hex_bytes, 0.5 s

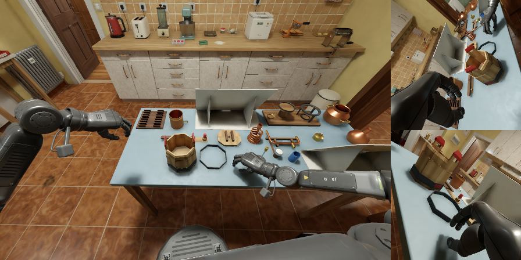R 206 631 331, -25 93 28, -62 -37 69, 21, tips 15 29 125, 24 65 126, 6 65 126, -10 40 66, -22 39 59. L -274 409 343, -3 96 26, -85 11 -51, 19, tips 15 -30 124, 23 -64 125, 6 -64 125, -10 -40 67, -22 -39 60. Base. Head -8 48. Camera 671, 0 74 67, 100 0 0

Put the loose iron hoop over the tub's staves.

8739766ED800800800C74800800800800800800800800800800800800800800800800800800800800800CD7800800800800800800800800800800800800800800800800800800800800
